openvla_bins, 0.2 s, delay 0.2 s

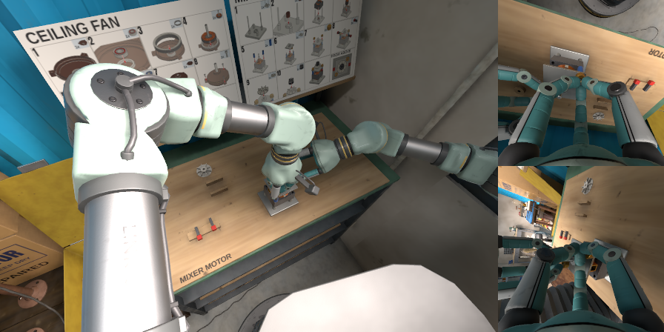R 108 8 665, -86 34 37, 50 49 71, 0, tips 0 -10 146, 7 2 146, -6 2 146. L 77 63 615, 0 58 81, -33 77 -55, 3, tips 0 10 146, 8 -5 147, -8 -5 146. Base. Camera 683, -1 -58 -82

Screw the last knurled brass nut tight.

128 128 128 128 128 128 0 128 128 128 128 128 128 128 128 128 128 128 128 127 82 63 5 128 128 128 128 128 128 128 128 128 128 128 128
